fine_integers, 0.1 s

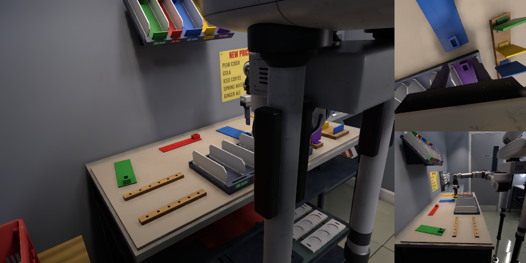R 658 -320 105, 0 0 -100, -15 -99 0, 55. Base. Camera -126 440 484, 80 -48 -36, -54 -84 -9
65791,-32001,10489,-31306,2349,11,5472,0,0,0

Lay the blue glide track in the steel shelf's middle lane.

66554,-31923,9741,-30541,7272,-79,5472,1,12,5
